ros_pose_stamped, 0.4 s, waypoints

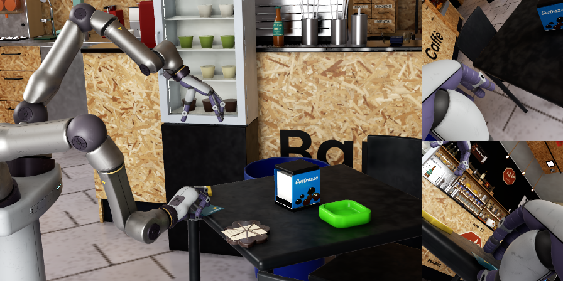R 610 -66 750, 46 67 -58, 33 47 81, 24, tips 16 32 137, 24 73 138, 6 72 138, -11 30 88. L 582 304 942, 0 0 -100, -100 0 0, 106, tips 17 12 136, 28 -115 137, 5 -116 138, -18 -116 134. Camera 844 -1877 1434, -10 96 -25, 99 10 -4
right_pose: {position: {x: 0.6103, y: -0.0656, z: 0.7504}, orientation: {x: 0.265, y: 0.848, z: 0.439, w: 0.133}}
right_gripper: {position: 0.0236}
right_thumb: {thumb_x: 0.0161, thumb_y: 0.0324, thumb_z: 0.1370}
right_index: {index_x: 0.0244, index_y: 0.0726, index_z: 0.1379}
right_middle: {middle_x: 0.0055, middle_y: 0.0723, middle_z: 0.1378}
right_ring: {ring_x: -0.0109, ring_y: 0.0304, ring_z: 0.0884}
left_pose: {position: {x: 0.5821, y: 0.3041, z: 0.9418}, orientation: {x: 0.707, y: -0.707, z: 0.000, w: 0.000}}
left_gripper: {position: 0.1056}
left_thumb: {thumb_x: 0.0165, thumb_y: 0.0121, thumb_z: 0.1358}
left_index: {index_x: 0.0284, index_y: -0.1149, index_z: 0.1373}
left_middle: {middle_x: 0.0055, middle_y: -0.1156, middle_z: 0.1378}
left_ring: {ring_x: -0.0176, ring_y: -0.1161, ring_z: 0.1338}

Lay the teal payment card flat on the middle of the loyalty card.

right_pose: {position: {x: 0.6086, y: -0.0677, z: 0.7644}, orientation: {x: 0.268, y: 0.849, z: 0.436, w: 0.132}}
right_gripper: {position: 0.0102}
right_thumb: {thumb_x: 0.0162, thumb_y: 0.0391, thumb_z: 0.1370}
right_index: {index_x: 0.0242, index_y: 0.0653, index_z: 0.1379}
right_middle: {middle_x: 0.0055, middle_y: 0.0650, middle_z: 0.1378}
right_ring: {ring_x: -0.0110, ring_y: 0.0303, ring_z: 0.0879}
left_pose: {position: {x: 0.5822, y: 0.3042, z: 0.9420}, orientation: {x: 0.707, y: -0.707, z: 0.000, w: 0.000}}
